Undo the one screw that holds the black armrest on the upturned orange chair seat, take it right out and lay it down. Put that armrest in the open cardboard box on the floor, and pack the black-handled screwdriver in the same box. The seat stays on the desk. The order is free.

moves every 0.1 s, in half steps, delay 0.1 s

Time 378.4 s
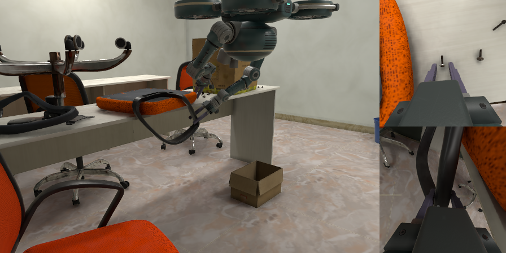C515 R500602675421557478451461578039e592538704 L507576734461582543574500567030e506528658

L506408495499500499532
L499400493497506500500e473470520
L490406490494512500500
L479438481489522500500
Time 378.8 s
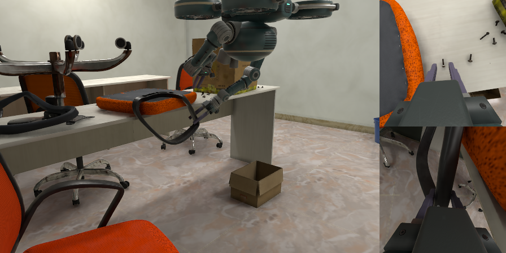C515 R500602675421557478451461578039e592538704 L507557732463582543577501564030e501523661

L472474474484532498500
L470496468484536498500
L470500468484538498500
L471500469484536498500
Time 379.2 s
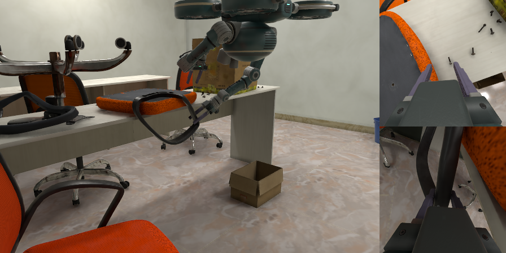C515 R500602675421557478451461578039e592538705 L501554726474587542589506544062e493518654

L468500469484536498500
L470500468483536497500
L468500467483538497500
L468500467484538498500
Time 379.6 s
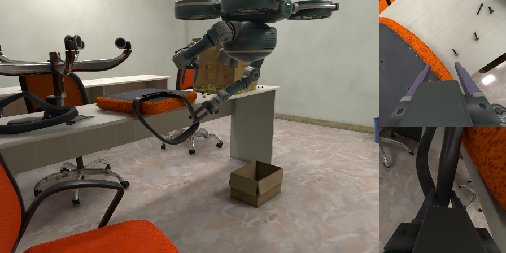C515 R500602675421556478451461578039e592538705 L495554720486592537598507520062e487513646

L468500467486538497500
L470500468486536497500
L468498467484536498500
L468498467484538498500
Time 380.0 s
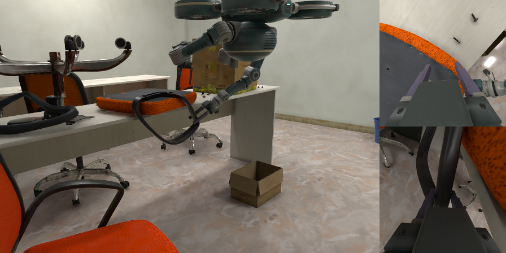C515 R500602675420556478451461578039e592538705 L488553713496595530600506494062e484508641

L470498465484538498500
L470500465484538498500
L471500464484538498500
L473500460487538498500
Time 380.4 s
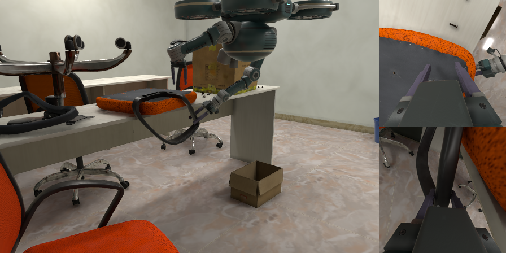C515 R500602675420556478451461578039e592538704 L482553706504598520594503467062e482504639

L479500457492538500500
L487500452496540501500
L494500447499540501500
L497502445500540500500
